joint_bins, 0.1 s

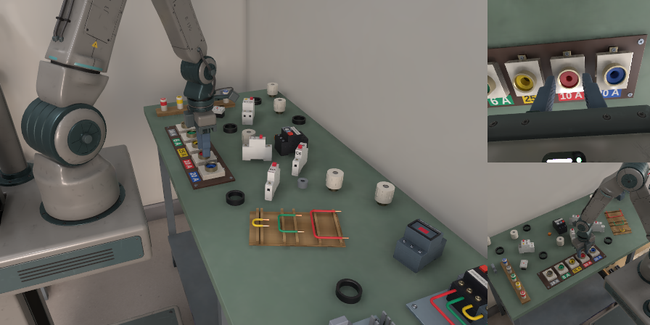R joints -34 25 -2 132 2 22 31, 368 197 846, 0 0 -100, 0 -100 0, 38. Torso joints 502. Base. Camera 136 -729 1378, 30 80 -52, 94 -35 0

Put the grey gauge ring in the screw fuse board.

130 121 127 125 127 138 126 97 128 128 128 128
